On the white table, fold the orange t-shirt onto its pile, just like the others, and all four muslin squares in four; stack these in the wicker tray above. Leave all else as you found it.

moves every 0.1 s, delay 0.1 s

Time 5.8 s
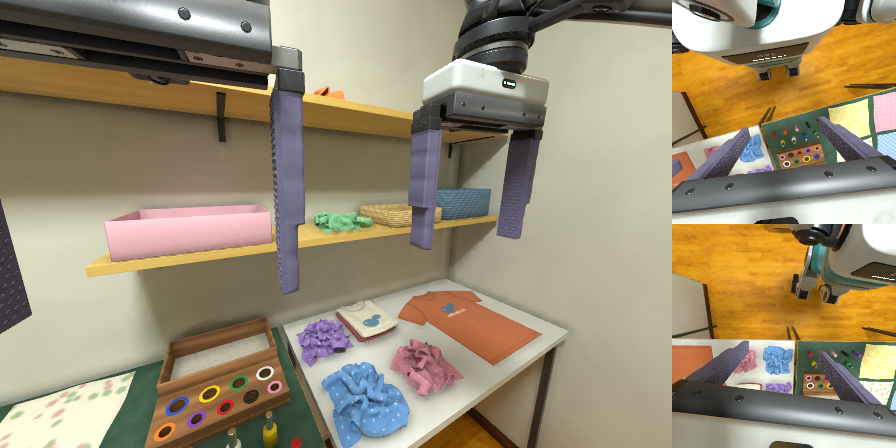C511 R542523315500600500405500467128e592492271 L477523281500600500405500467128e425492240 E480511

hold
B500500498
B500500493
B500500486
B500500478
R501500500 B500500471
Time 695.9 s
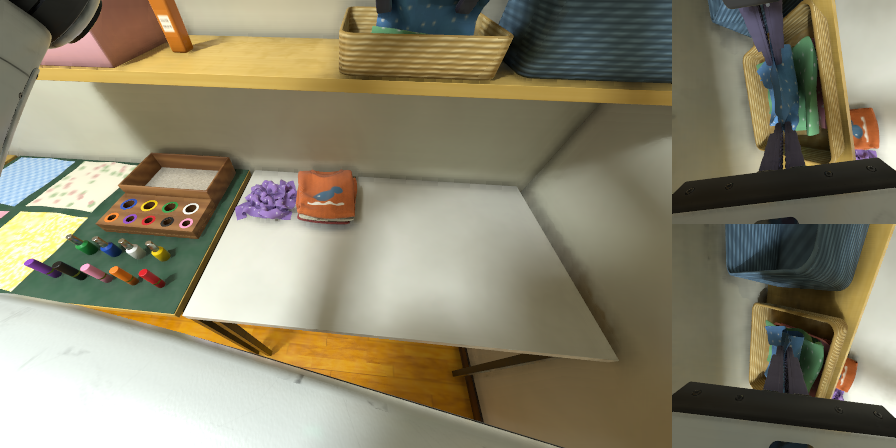C552 R555521372497574568492567426004e588518276 L523522376527573563491566426005e443506308 E514552

R501499500 L500499501
R501495503502500500500 L500495503502500500500
R500489506505500500500 L500489506505500499500
R501484508507500499500 L501484509508500499500
R501481510509500499500 L501481511509500499500
R501480512510500499500 L501480512510500499500
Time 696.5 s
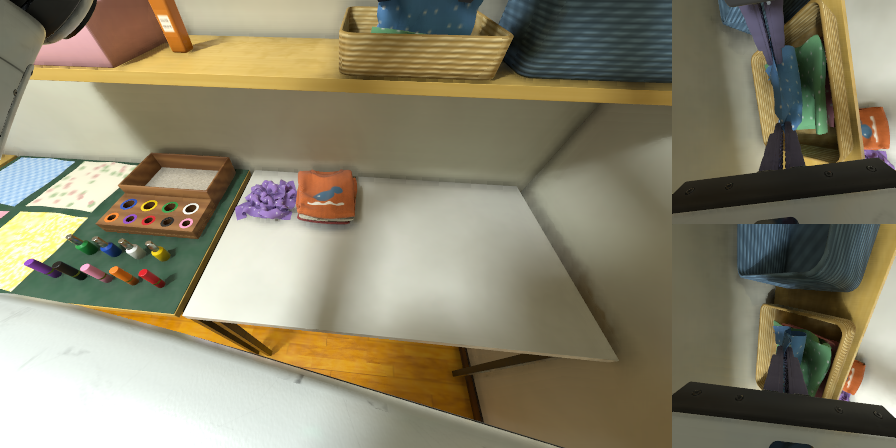C552 R555517374498569572492572431004e588517275 L524517378527569568492572431005e443505308 E514552

R502480513511500499500 L501480512510500499500
R501480513511500499500 L501480512510500499500
R501480512511500499500 L502480512511500499500
R501480512510500499500 L502481513511500499500
R501481513510500499500 L501481513510500499500
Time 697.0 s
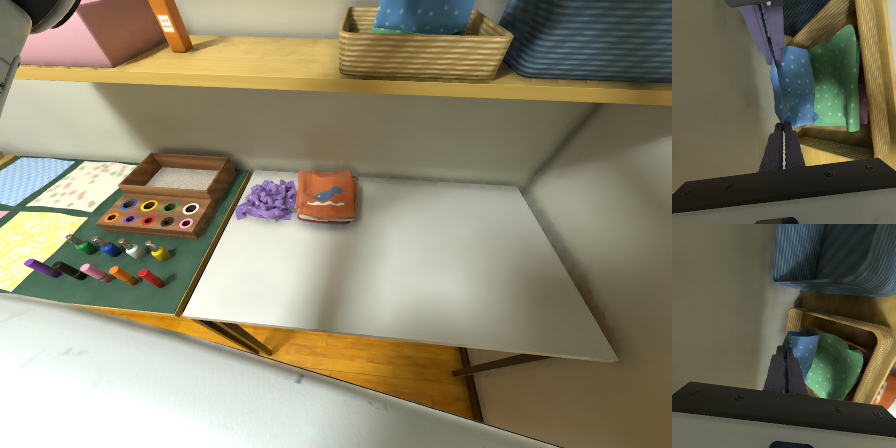C552 R556506381499554584494584446004e589516275 L525506385528554579493584446005e443504307 E514552

R501482515511500499500 L501483514510500498500
R501484515511500499500 L502484515510500498500
R502487517509500499500 L502487517509500499500
R502489519508500499500 L502489519509500500500
R503490521508500499500 L502491522508500499500
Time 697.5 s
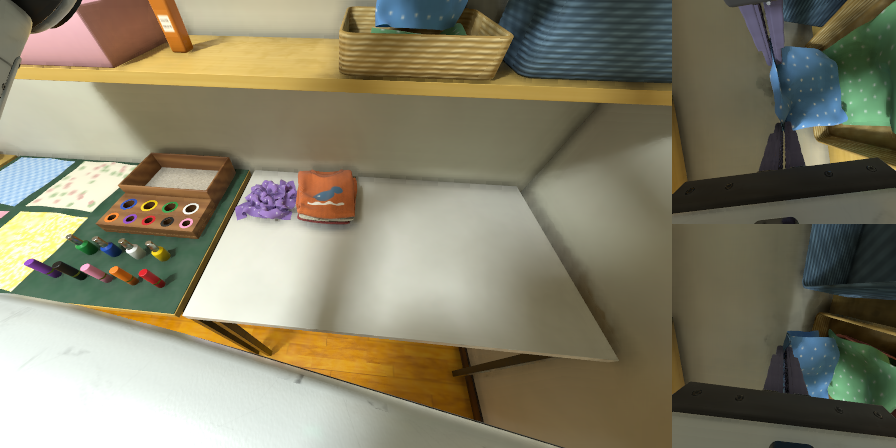C552 R557497389500538593496593462004e588517276 L525497393529538588496592462005e443504307 E514552

R503492523508500499500 L502492523508500499500
R502494519507500500500 L502494519506500499500
R501497513505500500500 L502497513504500499500
R501498506 L501498506
R501499502 L500499502501500500500
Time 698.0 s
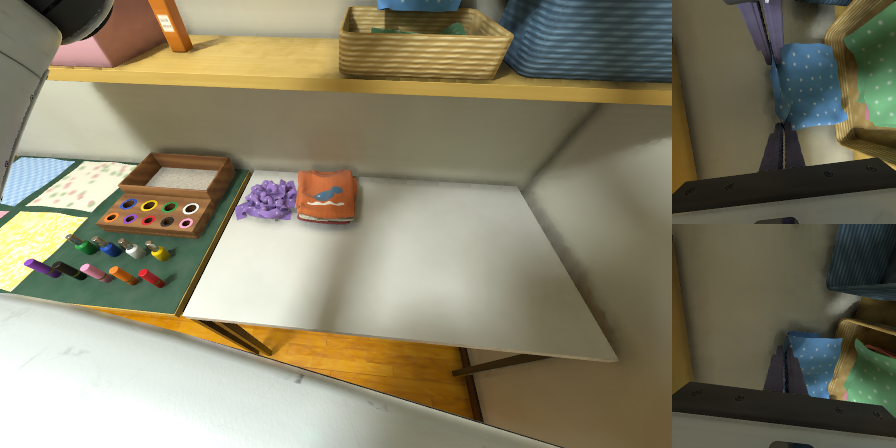C552 R558493399500526597497597474004e584518277 L527494403530527592497596473005e447506308 E514552

R500499500
hold
hold
hold
hold
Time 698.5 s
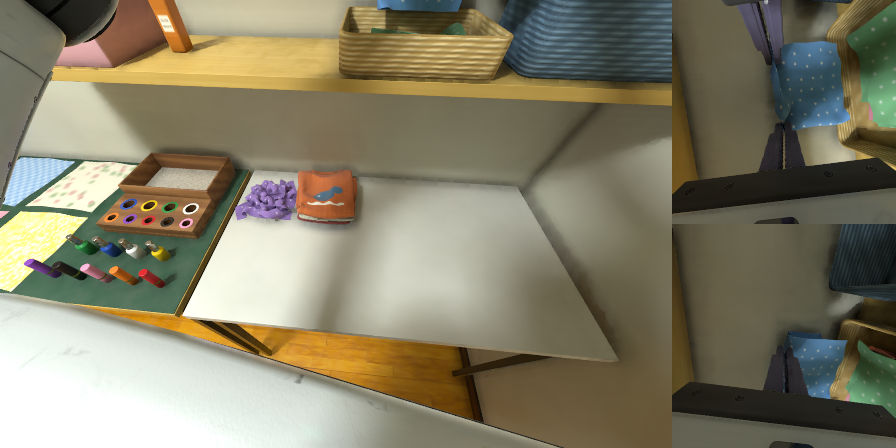C552 R558493400501526597497597475004e583517278 L527493404530526592497596474005e447506308 E514552

hold
hold
hold
hold
R500505501498500500500 L500505501499500500500
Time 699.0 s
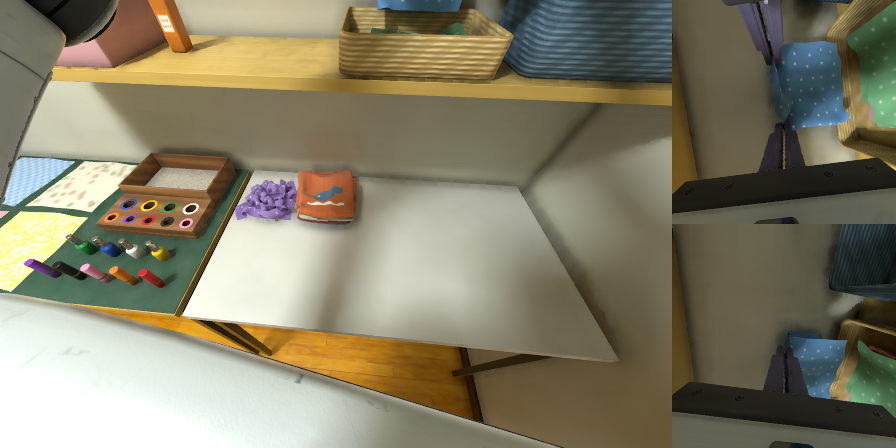C552 R558493400501526597497597474004e583517278 L527493404530526592497596473005e447506308 E514552

R500510502496500500500 L500510502497500501500
R500514502495500501500 L500514502494500501500
R499516500493500501500 L500515499492500501500
R499514496492500501500 L500514495492500501500
R499511491492500501500 L499512492492500501500
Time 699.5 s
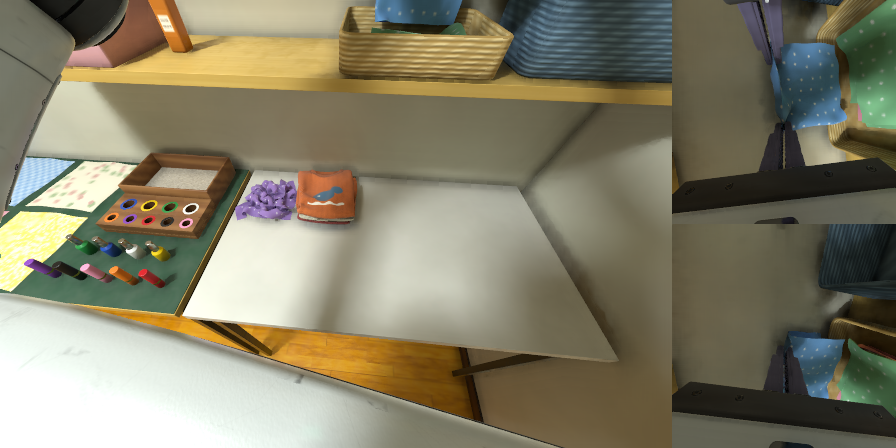C552 R558498400500532595496595468004e581517278 L527498405529533590496594467005e448507308 E514552

R499511487492500500500 L498510487492500501500
R499510484492500500500 L498509484492500501500
R499510484492500501500 L498510484493500500500
R499511486493500501500 L499511486493500500500
R498511487493500501500 L499512487493500501500
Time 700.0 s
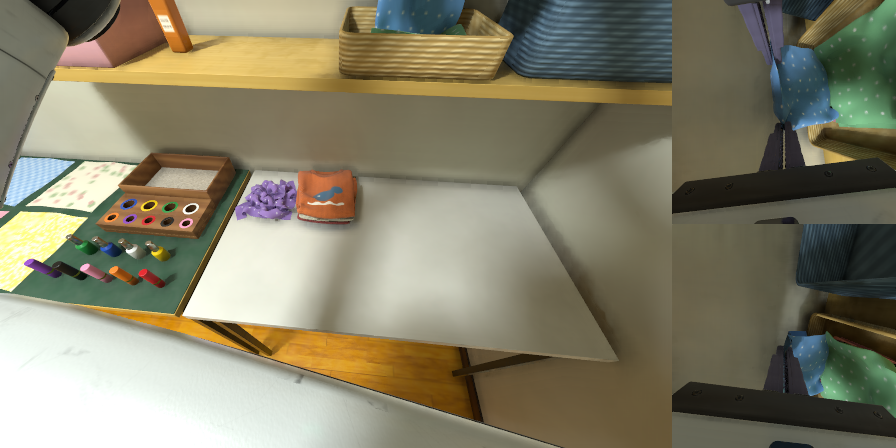C552 R557505394500547588494588453004e583516278 L526505397529547583495588453005e447506308 E514552

R499512487493500501500 L499511487493500501500
R499511486493500501500 L498511487494500501500
R499512487494500500500 L498511487494500501500
R498512487494500500500 L498512487494500501500
R498513487493500501500 L499512487494500501500
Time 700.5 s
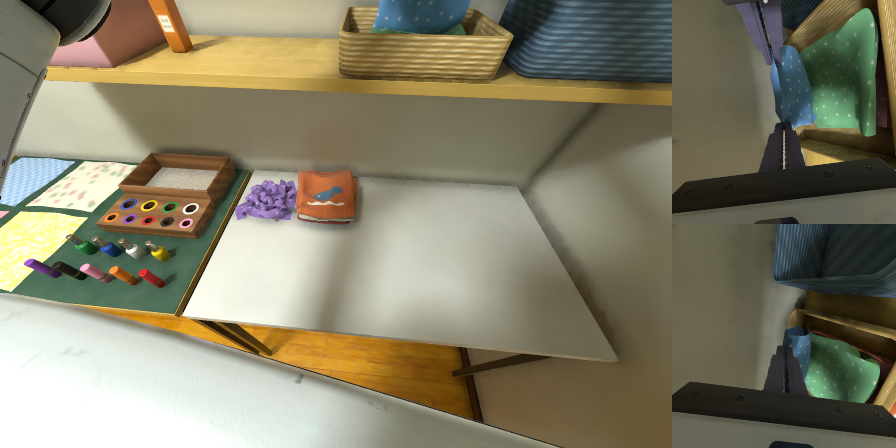C552 R556510387499556583493582444004e585517277 L525511391528556578493582443005e446506308 E514552

R499512488493500501500 L499513487494500500500
R499512488494500501500 L499512488494500500500
R499512487495500501500 L499512488494500501500
R499512487495500500500 L498512487494500501500
R499511488495500500500 L499511487495500501500e495499499
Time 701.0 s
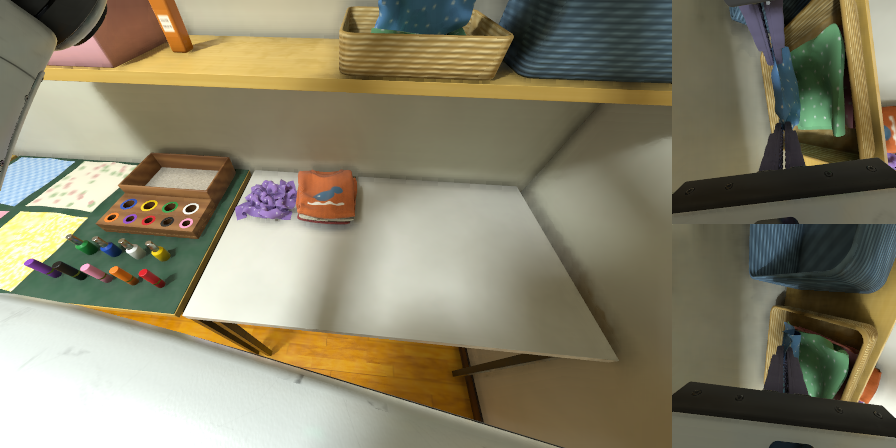C552 R555518379498566576492575435004e588518276 L524518383527565571492575434005e444507309 E514552

R498511488495500500500 L498511488495500501500
R499509490496500501500 L499508490496500500500
R500506494497500501500 L500506494
R500503497 L500503497498500500500
hold
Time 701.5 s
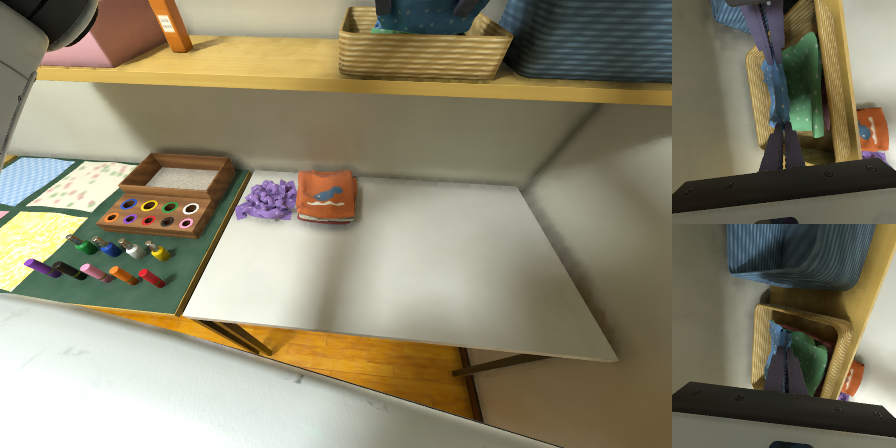C552 R555523373497571570491570429004e590520276 L524523377527570566492570429005e441507309 E514552

hold
R500500500
hold
R499502498 L500502498
R499504496 L499504496501500500500
R500505494501500500500 L499506494
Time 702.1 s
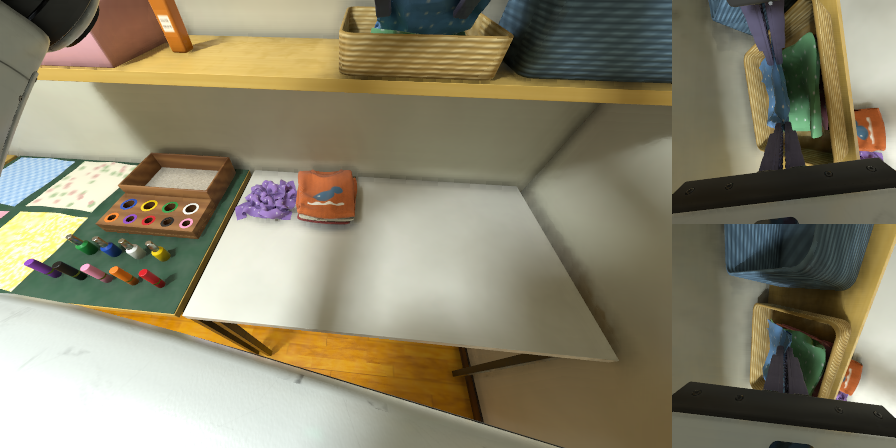C552 R555523373497571570491570429004e590520276 L524523377527571565492569428005e442507309 E514552

R500506492 L499507492501501500500
R499507492501500500500 L499507492501501500500
R499507493501500500500 L499507493501500500500
R500506494 L500506494
R500504496500500500500 L500504496
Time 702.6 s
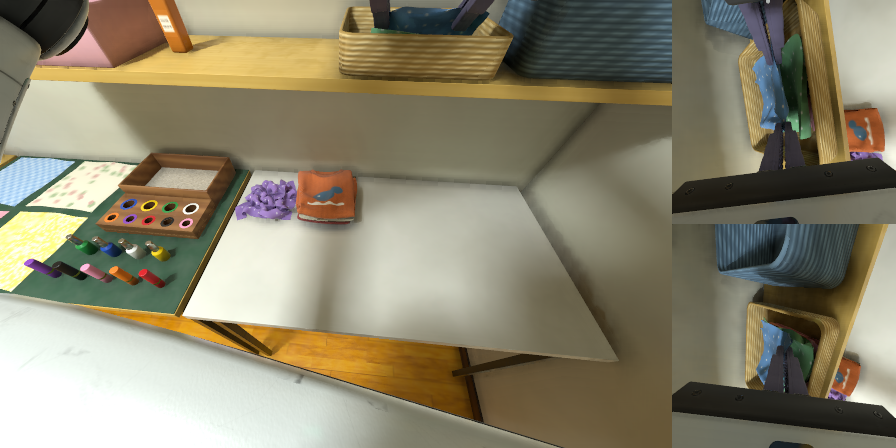C552 R554526369498569572491572431004e595525274 L523526373528569567492571430005e437509309 E514552

R500502498 L500501498500500500500
hold
L499500500
hold
L500500500
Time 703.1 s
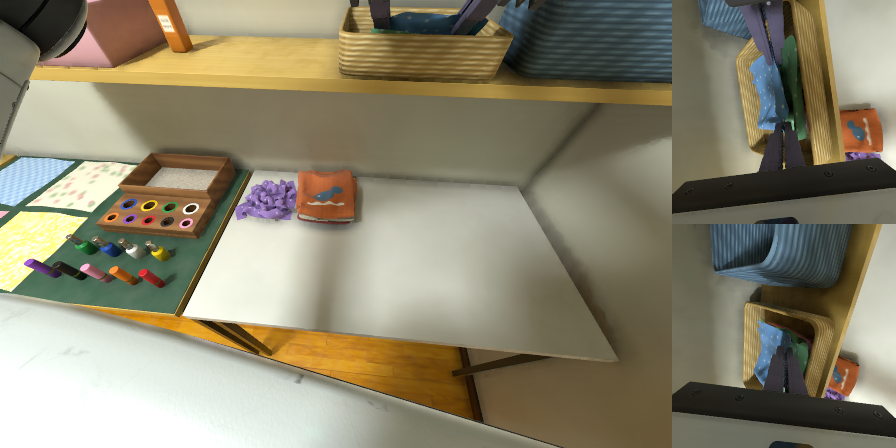C552 R554528368498569572492572431004e596526274 L523528372527569567492571430005e437509310 E514552

R500500500501500499514 L500500500501500500515
R500500500501500499510 L500500500501500500509
R500500500500500500500
hold
hold
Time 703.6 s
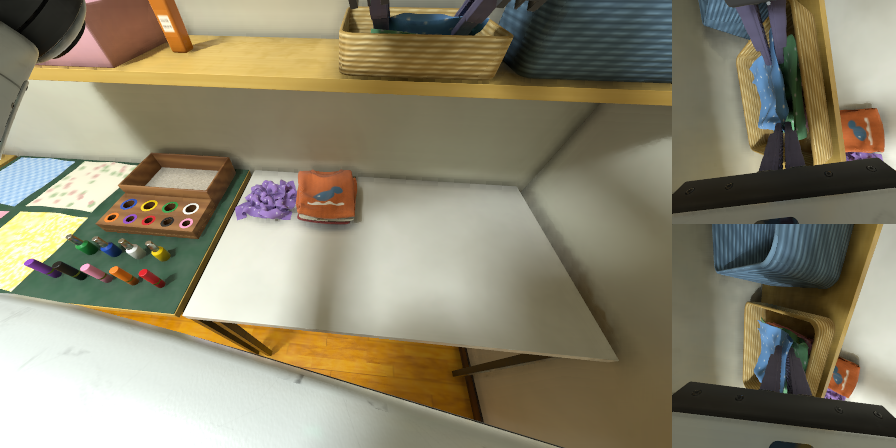C552 R554528368498569573492572432010e596526274 L523528372527568568492572431005e436509310 E514552

hold
hold
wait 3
R500498497 L500497497
R499495494 L500495494
R499492491 L499492490
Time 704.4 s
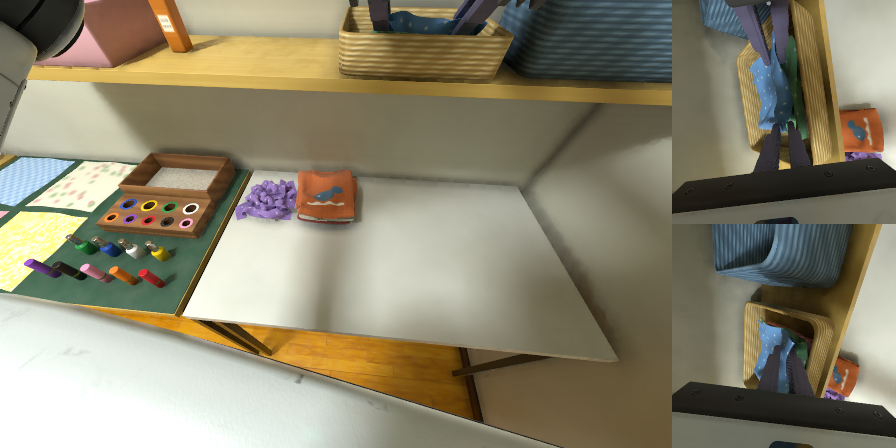C552 R554527367498569573492572431014e596526274 L523527371527568568492572431014e436509309 E514552

R499490489 L499490489
R499490488 L499490488
R499490487 L499490488
R499490488 L499490488
R499490488 L498490488
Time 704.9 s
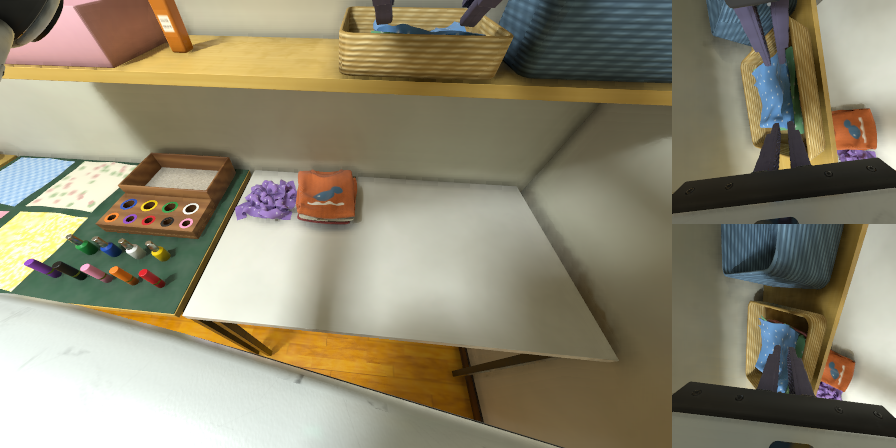C552 R553522361498569573492572432014e598523272 L522522365528568568492572431014e436506308 E514552

R499490488 L498489488
R499490488 L499489488
R498489489 L500490489
R499489489 L499489489
R499489489 L498489489
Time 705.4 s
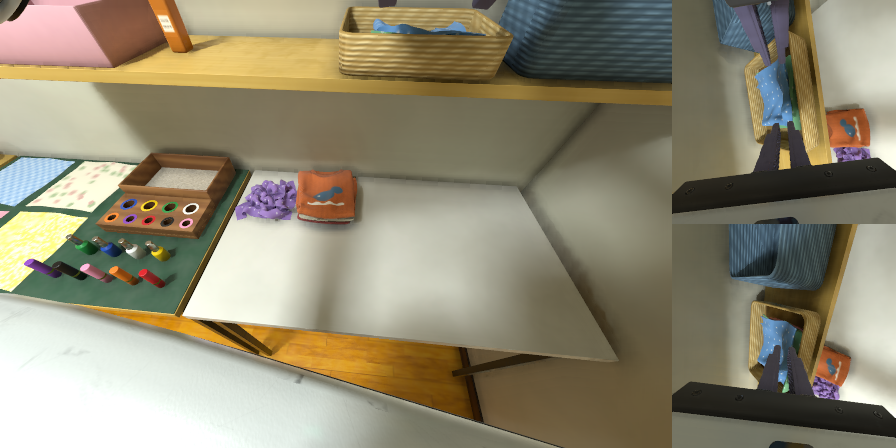C552 R553516354498569573492572432014e599520271 L521516358528568568492572431014e435502306 E514552

R499489489 L499489489
R499489489 L499489489
R499489489 L499489490
R499492492 L499492492
R499494495 L499494495
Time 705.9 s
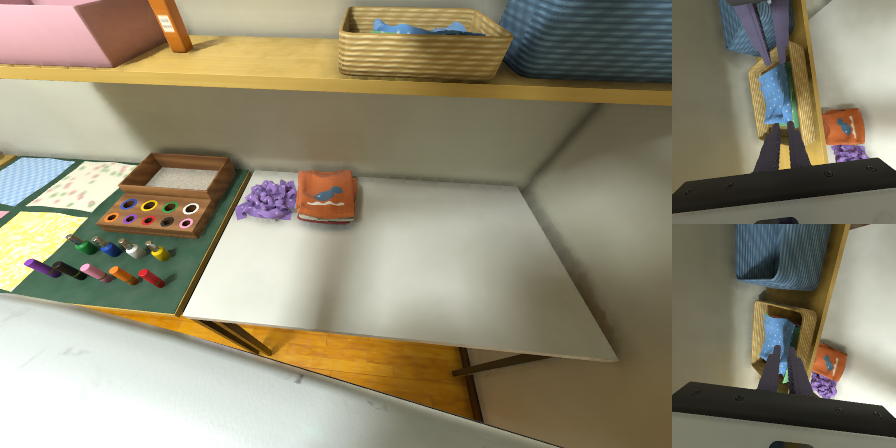C552 R552510348498569573492572432014e599516270 L521510352528568568492572431014e435499304 E514552

L500497498
hold
hold
R500500500 L500500500
R500501498 L499501498
R501505487499497498500e511496491 L496504489499500500500
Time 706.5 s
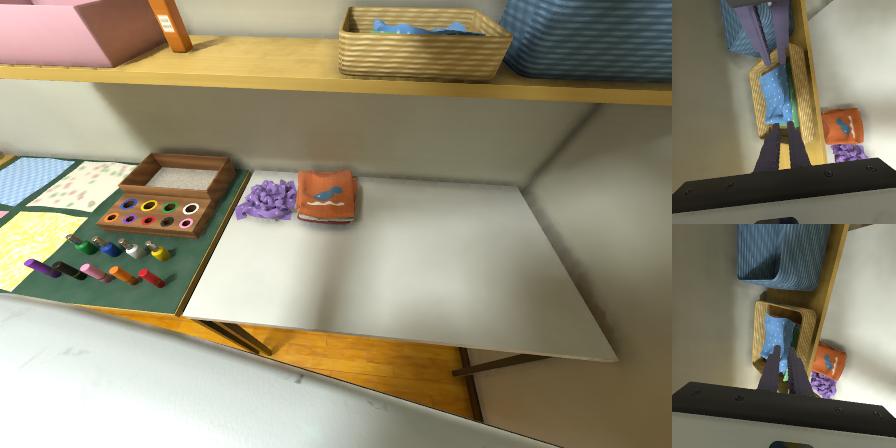C552 R552509347498569573492572431014e598515269 L521509351527568568492572431014e436498304 E514552

R503510475497494496500e520495484 L491508479498500500500
R504515463496491495500e526495478 L487511468497500501500
R503520457495489493507e527498476 L484515463496500501500
R502522463495488492500e521503482 L484518470496500501500
R500521474495488492500e515503487 L485519480496500501496
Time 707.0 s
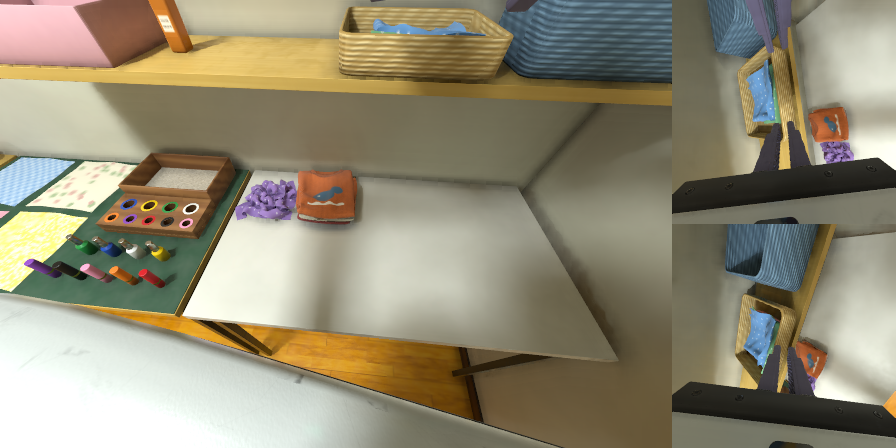C552 R553515332495572569507569428014e609513260 L515514339527571565491569428014e429498303 E514552

R498521485496486493500e511505491 L485521489495499501500
R498520491497485492500 L486522494496499501500
R498520494498485492500 L487522496497500501500
R496519495498484492500 L487523496497500501500
R496518495498484492500 L486523497497499501500
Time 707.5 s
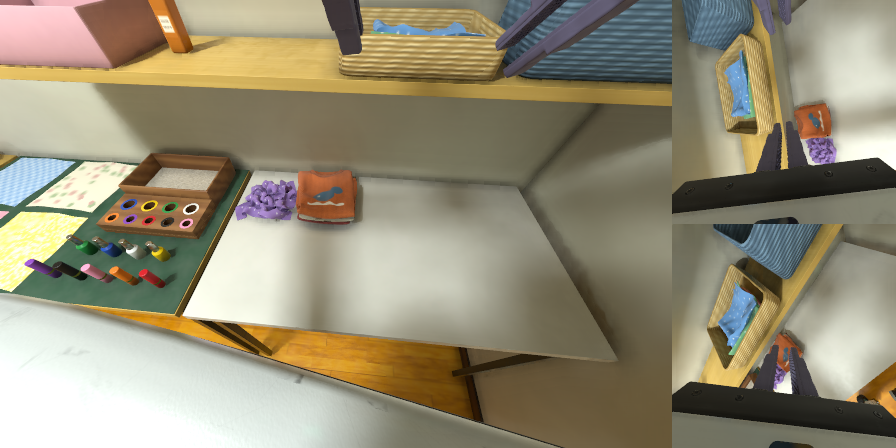C552 R552527323489577562536562430021e615518255 L507525332526575561491565424010e421504304 E514552

R496518495499485493506 L486524497497499501500
R496518496499485493500 L487524497497499501500
R496519496498485492500 L487525498497500502491
R496519497498485492500 L487525498497500502500
R496518497499485492500 L487525498497499501500
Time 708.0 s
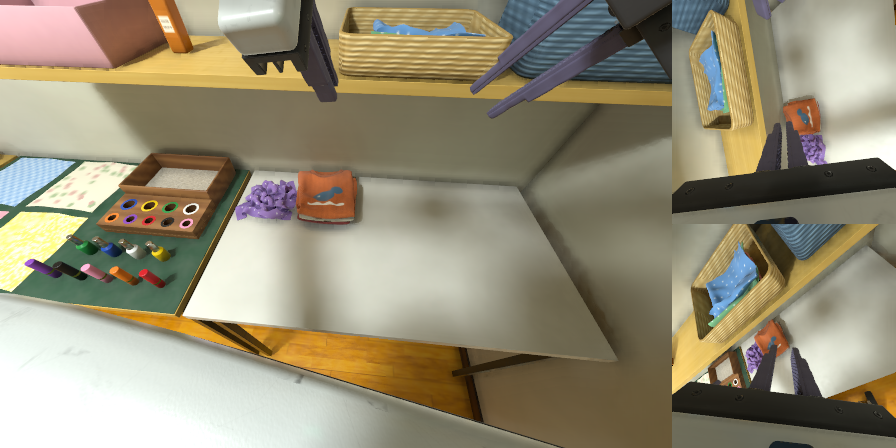C552 R550537321483581556564552443027e618523255 L499539330524578557490561421010e414511305 E514552

R496518497499484492500 L488524499497499501500
R496518497499484492500 L488525499497500501500e486510496
R496518497499485492500 L487525499497500501500e485512496
R495518497498485492507 L487524499497499501500e487513497
R495518497498485492500 L488524500497499501500
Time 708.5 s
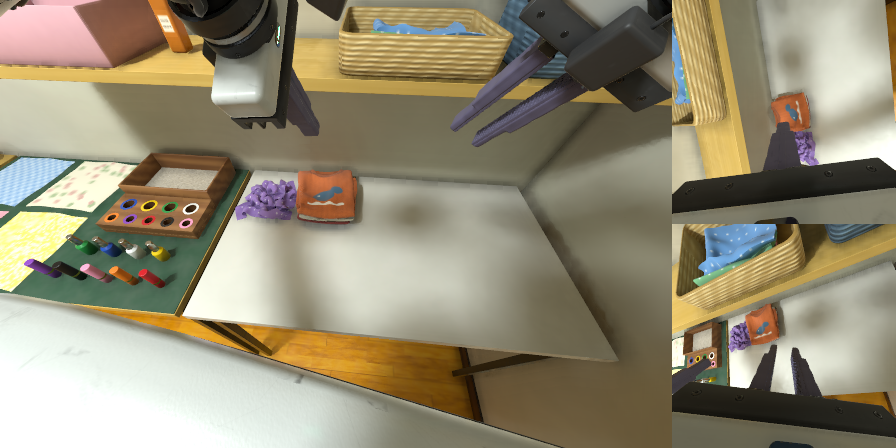C552 R548547319481585549585539465027e618528256 L492552330522582553490556418000e406518304 E514552

R496518496499485493500 L489524501497500501500
R496518496500484494500 L489523501498500501500
R496517497501484495500 L488523500498499501500
R495517497502484496500 L488522502
R495516497502483496500 L489522503499500501500
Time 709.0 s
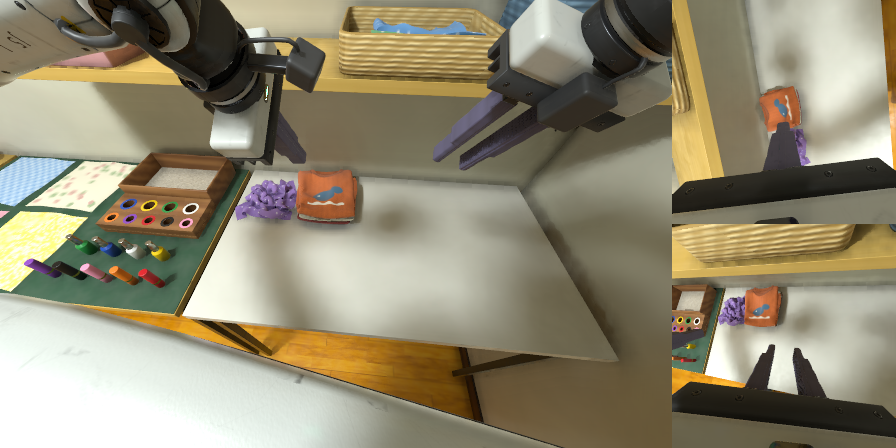C552 R545557318478588541596527493034e618532257 L486566330520585550490552415000e399525302 E514552

R494516497502483496500 L489521504499500501500
R494516497502483497500 L489521504
R495515497502483497500 L489520505499500501500
R495515496502484496510 L489520506498499501500
R494515496502484496500 L489521506498499501500
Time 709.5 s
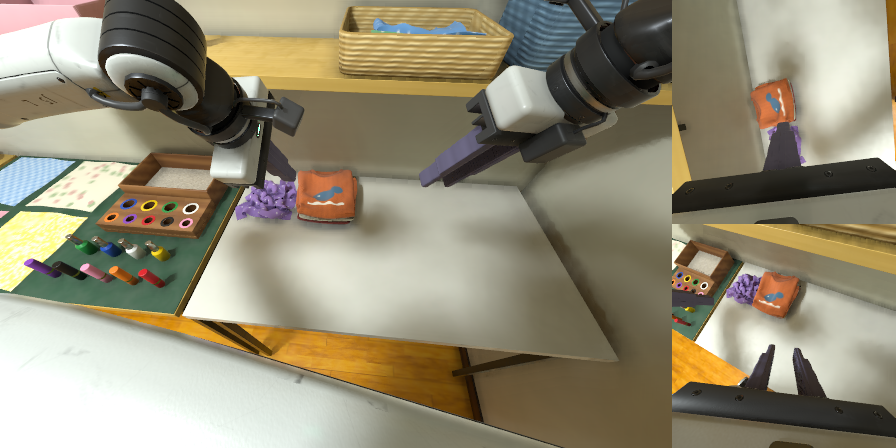C552 R542566316472589537595520525034e619538256 L480577332518586548489550414000e393531298 E514552

R493516497502483497500 L490521507
R494516497502483497500 L490521508499500501500
R494517497502484496500 L490521508e495504494
R493517497502484496500 L490522509499499501500
R493517497502483497500 L491522510
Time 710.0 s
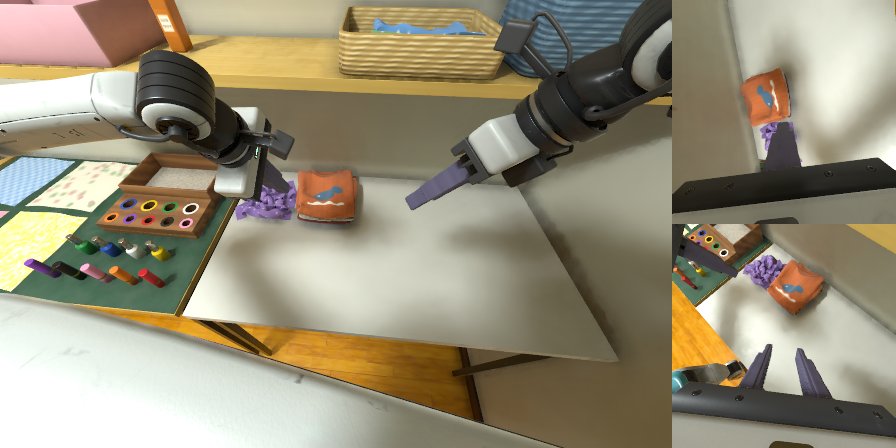C552 R538575314468589531583511555044e619543256 L474589336516587546489548413000e389536295 E514552

R493518497502483497500 L491523510499500501500
R492520497502483496500 L491524510498500501500
R491521497503483496500 L492525511
R491522498502484497500 L492527512499499500500
R490523498502484498500 L492528513499499501500
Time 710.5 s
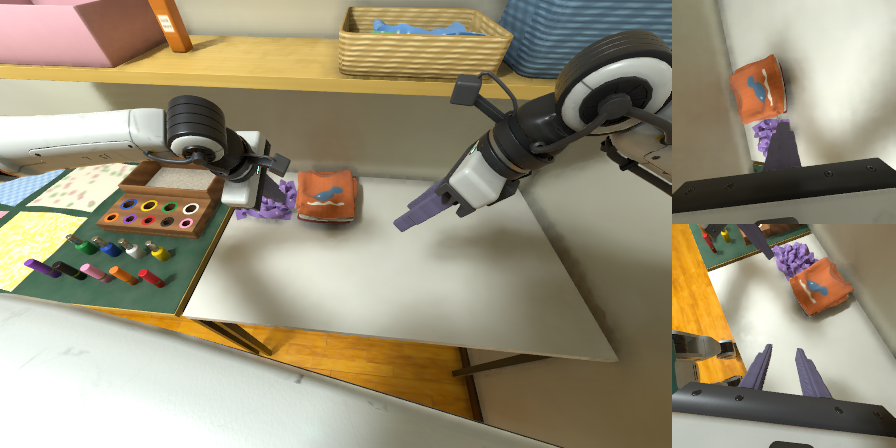C552 R535585313465591524563504577044e617548257 L470601342515589544489546412000e387541293 E514552

R488525498502483500500 L493529516499500501500
R486527498502483500500 L494532521498500501500
R483529498503483501500e493511504 L495534526
R481532498503483501500e492513504 L495536529498500500500
R482532499502484501500e489517505 L496536530498500501500
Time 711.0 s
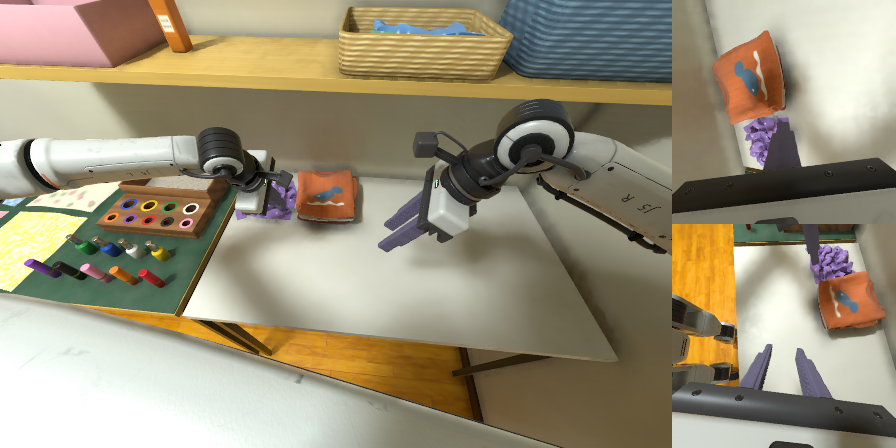C552 R528599312461591515535499594044e614555259 L466618352513590541489543410000e389547295 E514552

R485525499502487501500 L497529525
R490517499501491500500 L498520517
R495508499501496500500 L499509508500500500500
R499503500 L500502503
R500500500500500500500
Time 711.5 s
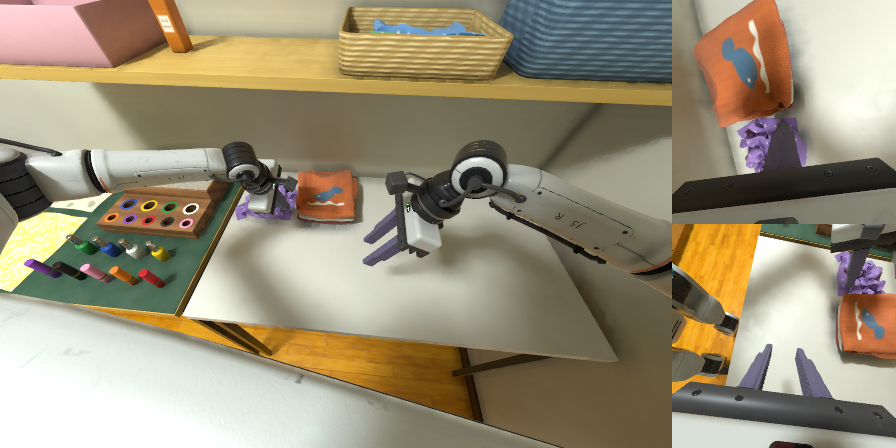C552 R520613311457590508512496599044e609562262 L464634364512591539489540409000e396551299 E514552

hold
L500501500
R500500500 L499505500
L499509501
L499513502
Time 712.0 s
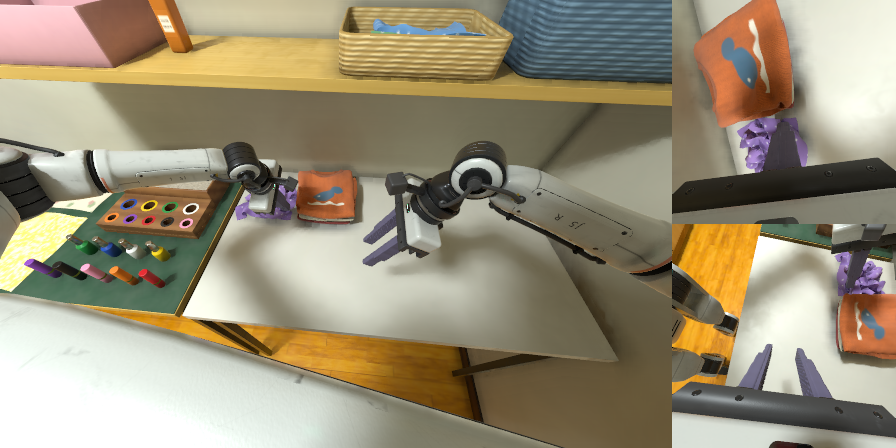C552 R520613311457590508512496599044e609562262 L464635365512591539489540409000e396552299 E514552

L499515503
L499515503
L499513502
L500510502e503501502
L500509502
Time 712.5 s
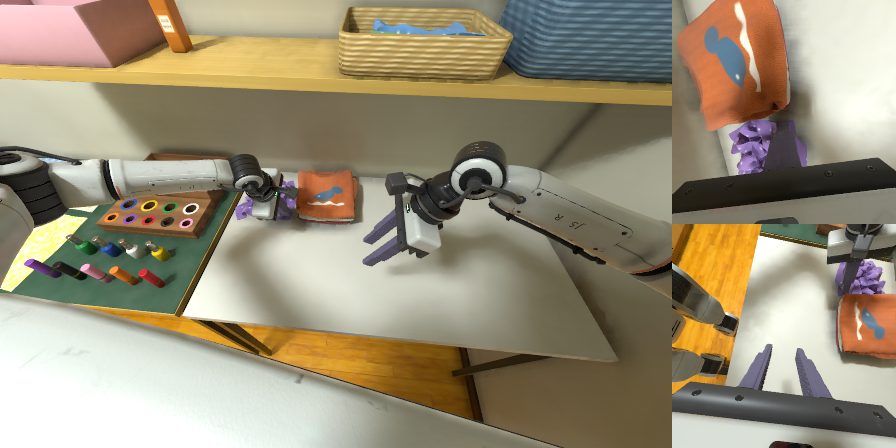C552 R520613311457590508512496599044e609562262 L464642366512591539489540409000e397555300 E514552

L501507502
L500506501
L500504501
hold
L499503500
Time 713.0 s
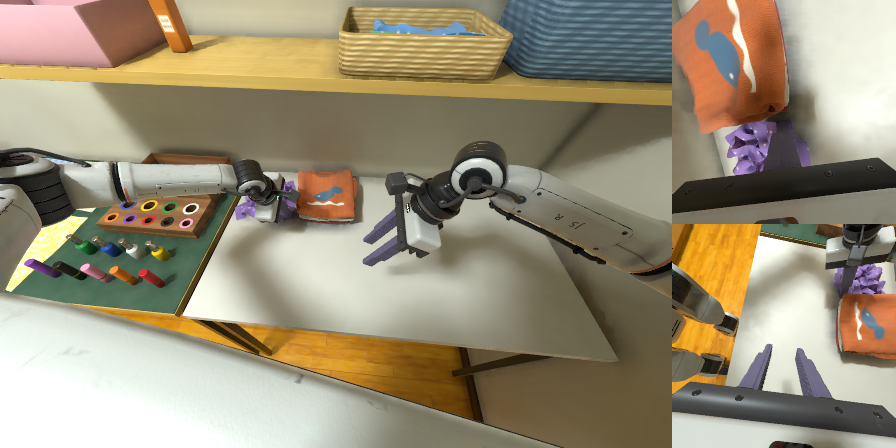C552 R520612311457590508512496599044e609562262 L464646367512591539489540409000e399556301 E514552

hold
hold
L499503495
L499503491
L498503485
L497503481
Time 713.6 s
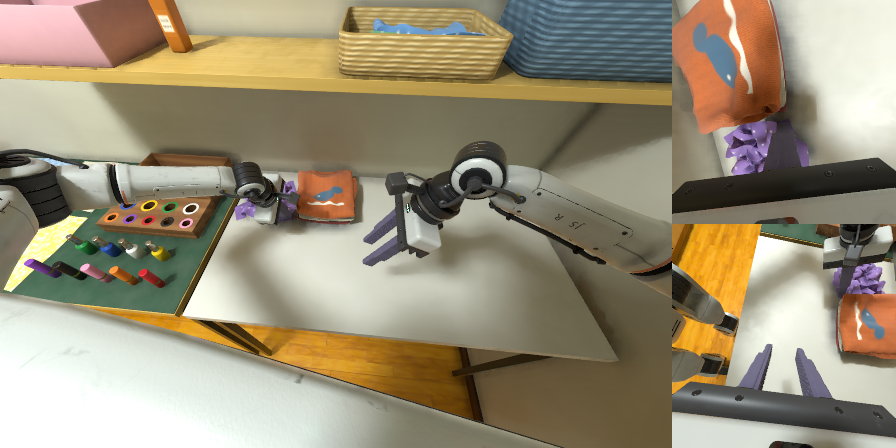C552 R520613311457590508512496599044e609562262 L464645366512591540489541409000e398556300 E514552

L498503481
L498503481
L499503480
L498503480
L499503481
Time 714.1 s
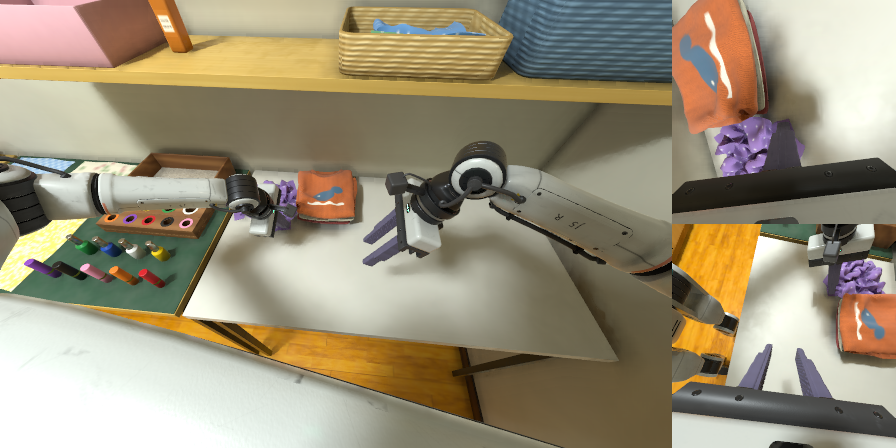C552 R520613311457590508512496599044e609562262 L463646355512591540489541409000e394556297 E514552

L499503481
L500503481
L501503481
L501503481
L502503481
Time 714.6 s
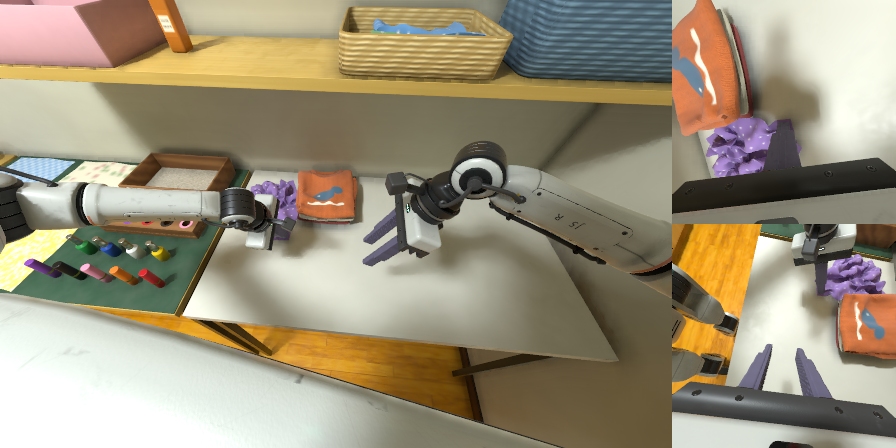C552 R520613311457590508512496599044e609562262 L463646347512591540489541410000e390556294 E514552

L503503481
L504503481
L505503481e501500501
L506503481
L507503481
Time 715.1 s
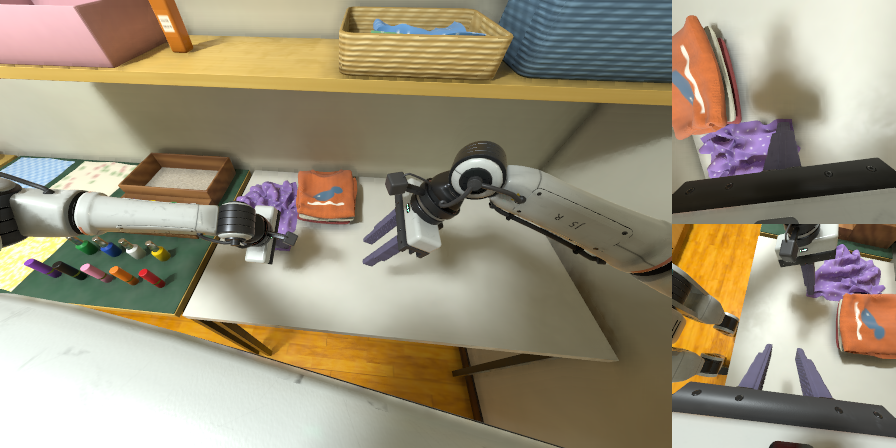C552 R520612311457590508512496599044e609562262 L466645336512591540489541410000e389557293 E514552

L507503481
L508503481
L508503481
L508503481
L509503482
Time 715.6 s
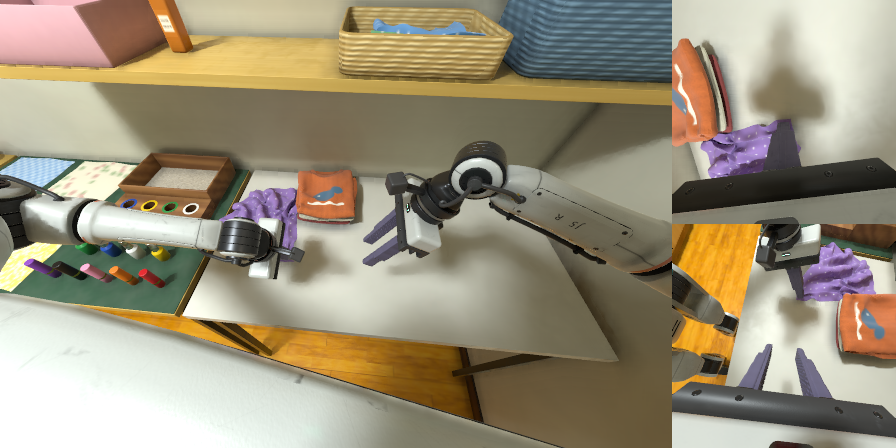C552 R520612311457590508512496599044e609562262 L469645328512591540489541409000e391559294 E514552

L508503485
L505503489
L502503493
hold
L500503498
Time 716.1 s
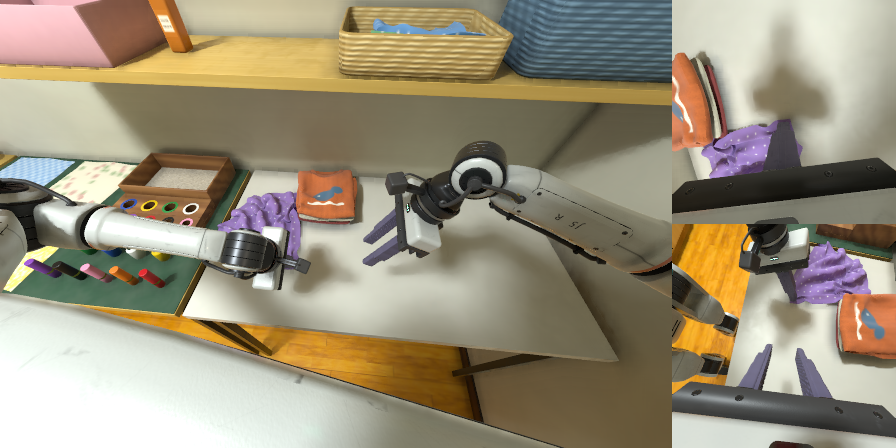C552 R520612311457590508512496599044e609562262 L472645322512591540489541409000e393561295 E514552

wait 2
L500499497
R500501501 L499495497499500500514
R499502502 L499489498500499500508
R497503502 L499484499500500500512
R495504503 L496482500498500499500
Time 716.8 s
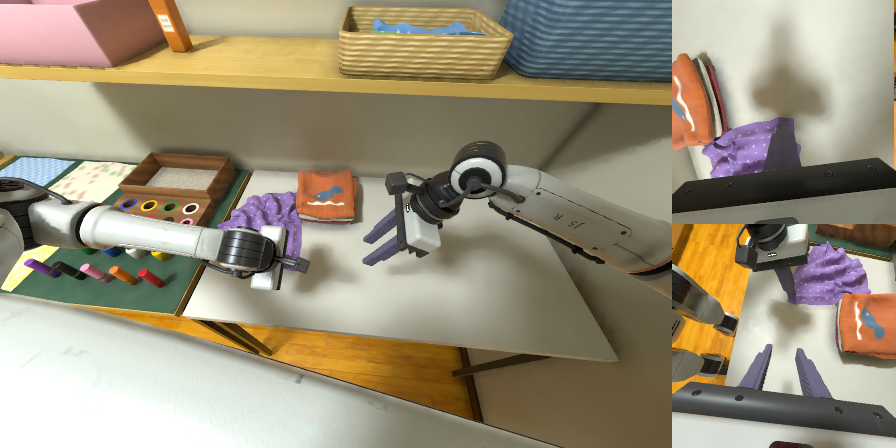C552 R520613311457590508512496599044e609562262 L472644321511591539489540409000e392560294 E514552

R492505504499500499500 L492482501496500499519
R485507505 L483481504493500499500
R478509507499500499500 L474479508492501499506
R473511509499500499500 L466480511492501499500
R470512511499500499500 L462482512491501499506
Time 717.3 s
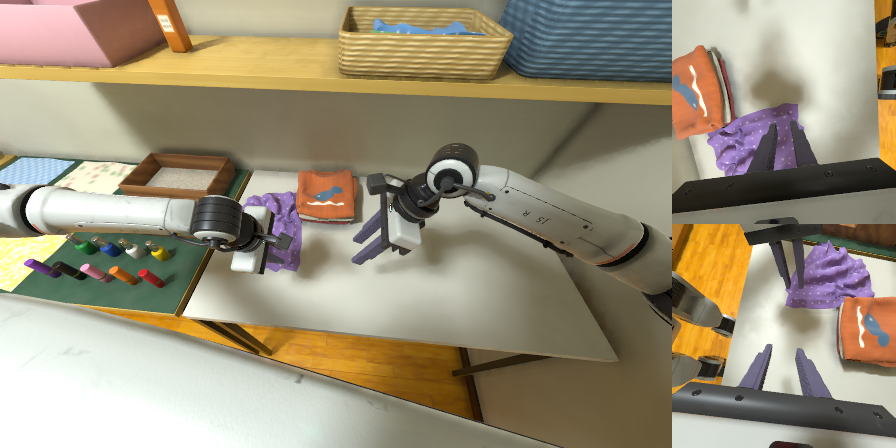C552 R513616314458590507511498599044e602563267 L465632322513594531489532406025e384551289 E514552

R470512510499500499500 L462487513491500499500
R471511509499501499500 L465493513492500499500
R472511509 L466497514492500500500
R472511509 L467498515493500501508
R471511509 L468499516493501501500
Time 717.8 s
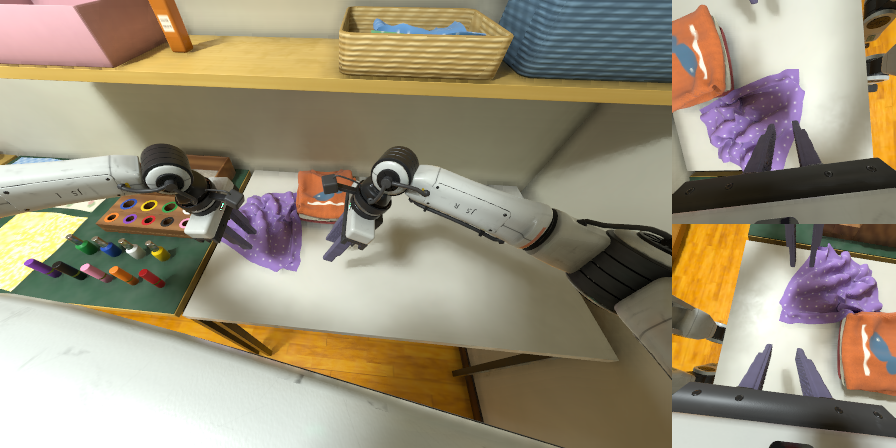C552 R498622319460591505512500599044e586565275 L447626329515597517489518402031e375544277 E514552

R470511508 L467500517493500500505
R470512508 L467500518493500500500e502495505
R471512508 L468500519493500501500e505496509
R477509507 L475499516495500501500e505501508
R484506505 L483501510496500501500
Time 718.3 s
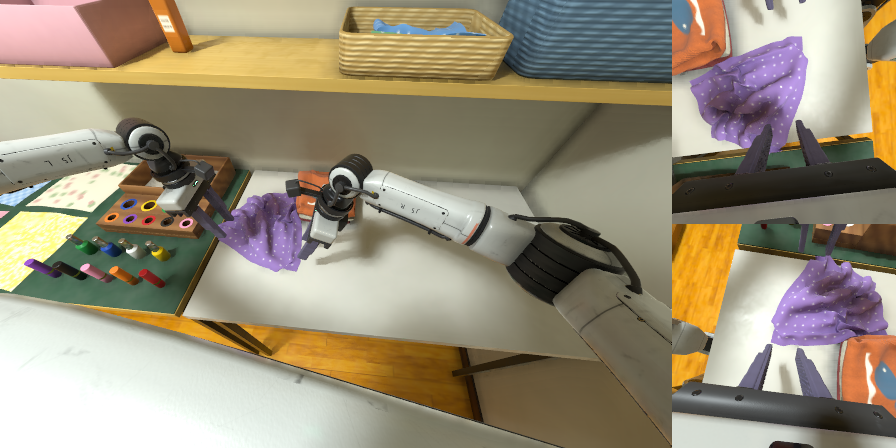C552 R482629324460591505512500599044e569567279 L429626339515599503488504401044e376543279 E514552

R492502502 L491500505
L498500502
R500500500
hold
R499501500
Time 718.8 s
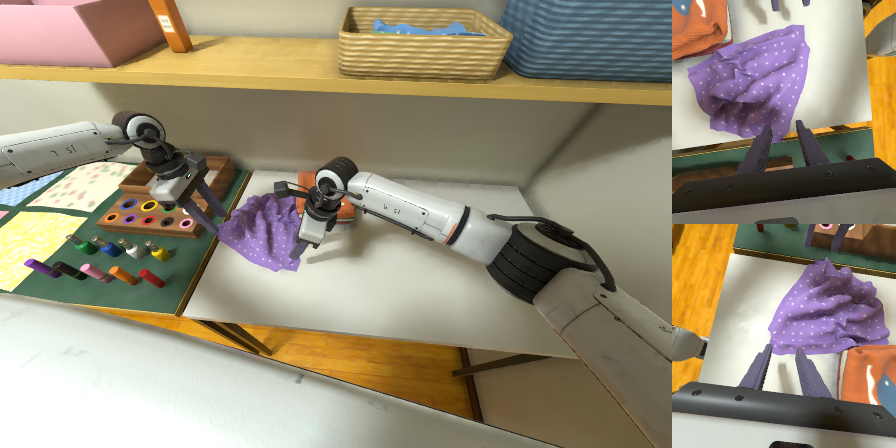C552 R476631326460591505512500599044e565568279 L422626343514599498488499401044e377544280 E514552

R498506500
R496512501
R493517501
R492519500
R493518500
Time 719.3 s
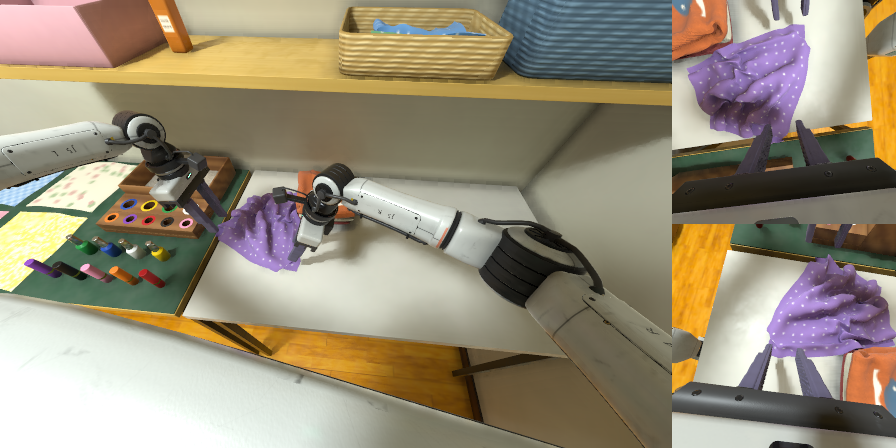C552 R474636326460591505512500599044e562570279 L422626343514599498488500401044e377544280 E514552

R495516500
R497514500
R499511500
R500508500
R500507500
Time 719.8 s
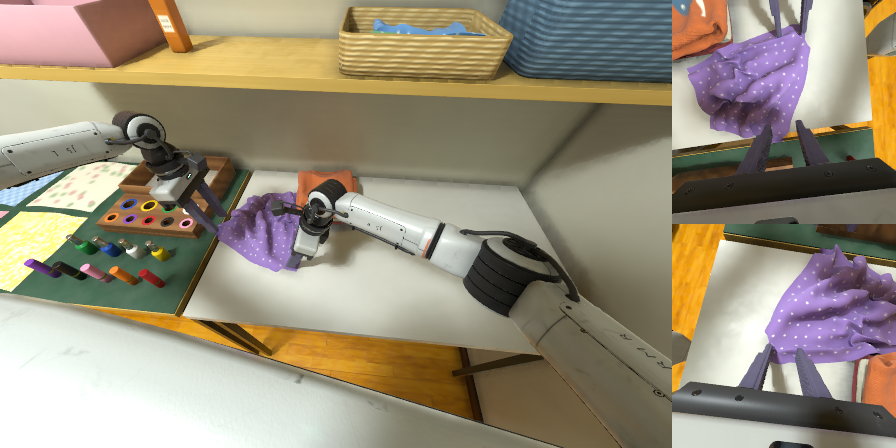C552 R471644326460591505512500599044e558573277 L422626343514599498488500401044e377544280 E514552

R500505500
hold
R501503500
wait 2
R501503500500500500493
hold
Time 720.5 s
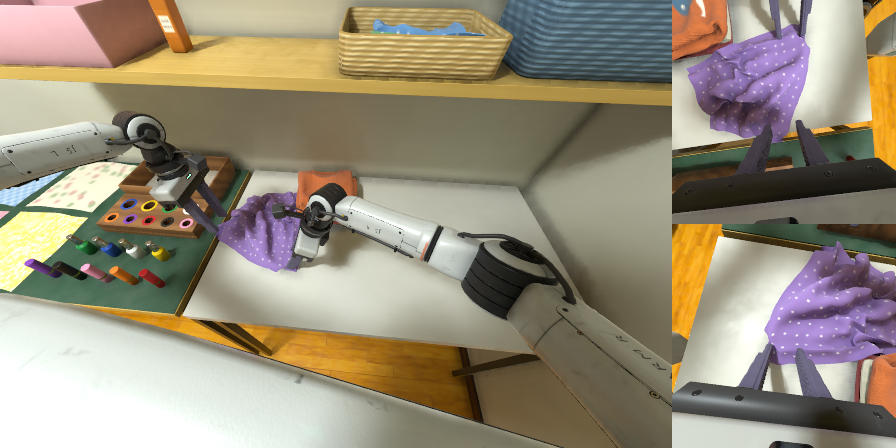C552 R471646326459591505512500599044e557574277 L422626343514599498488500401044e377544280 E514552

hold
hold
R501503500500500499495
hold
hold
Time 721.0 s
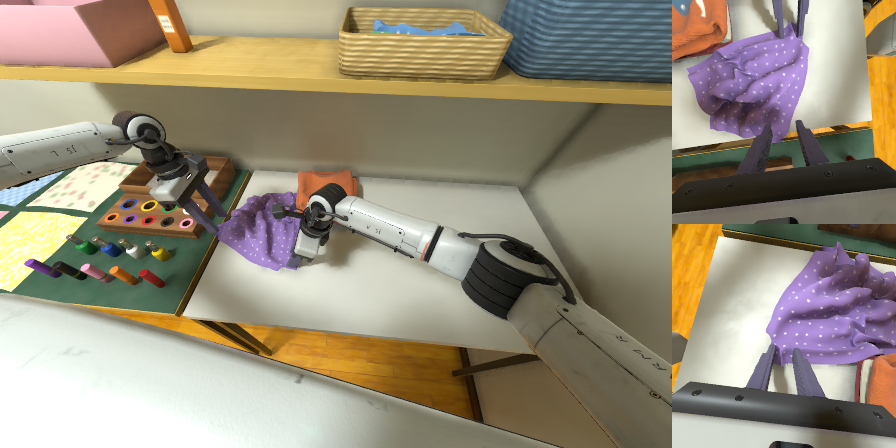C552 R471646326459591505512499599032e558574277 L422626343514599498488500401044e377544280 E514552

hold
R501503500500500500494
hold
hold
hold
R501503500499500499494
